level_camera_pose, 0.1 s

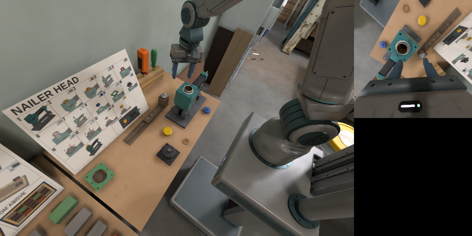R 86 409 525, 0 100 0, -97 0 -23, 55. Base. Camera 650, 13 79 59, 99 -16 0
R521602381500600500403500477055 B500500500

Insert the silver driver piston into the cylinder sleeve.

R512608387500600500403500477036
